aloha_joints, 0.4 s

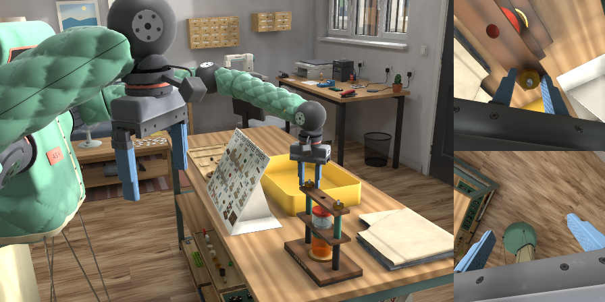R joints 147 81 -118 101 -76 116 -134, 587 -654 520, 0 0 -100, -43 -90 0, 110. L joints 101 16 -104 74 -77 82 116, 914 -34 233, 0 0 -100, -87 49 0, 38. Torso joints 648. Base. Camera 707 -1216 742, -3 95 -32, 100 2 -5
[1.755, 0.285, -1.814, 1.290, -1.352, 1.429, 2.030, 0.35, 2.564, 1.416, -2.054, 1.760, -1.332, 2.030, -2.331, 1.00, 0.648, 0.000, 0.000, 0.000]

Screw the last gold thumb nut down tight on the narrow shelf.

[1.756, 0.284, -1.815, 1.290, -1.351, 1.430, 2.045, 0.18, 2.564, 1.416, -2.054, 1.760, -1.332, 2.030, -2.331, 1.00, 0.648, 0.000, 0.000, 0.000]
